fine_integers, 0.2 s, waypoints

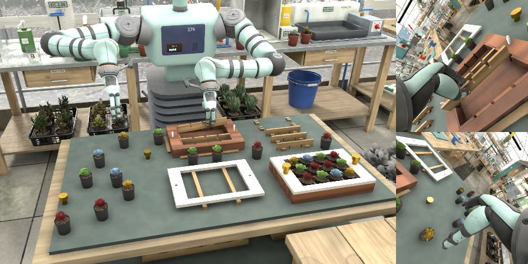R 498 -303 174, 0 0 -100, 100 0 0, 81, tips 13 -10 103, 18 89 104, 3 90 105. L 476 23 77, 0 0 -100, -100 0 0, 1, tips 13 -30 104, 17 -43 105, 3 -43 106. Base. Camera 1617 -262 699, -85 18 -49, 21 98 0
49767,-30254,17440,-22242,-22176,40,8060,1269,-1043,10327,1783,8905,10425,340,8967,10526,47630,2291,7725,-22163,22253,57,65,1283,-2991,10391,1748,-4329,10499,333,-4301,10556,0,0,0

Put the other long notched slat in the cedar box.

49766,-30256,17439,-22247,-22181,50,8060,1258,-1031,10331,1785,8896,10429,337,8960,10529,47696,2123,7518,-21951,22528,-891,0,1370,-3968,10073,1674,-3828,10258,381,-4009,10408,3,3,4
